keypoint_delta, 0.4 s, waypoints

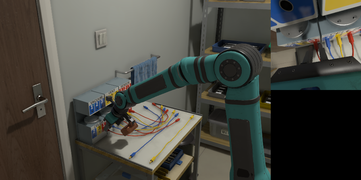R -156 706 1199, -45 84 31, 56 0 83, 20. Base. Camera 769, -1 39 92, 100 2 0

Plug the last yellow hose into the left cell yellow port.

R578479474497501435462501448 B500500500
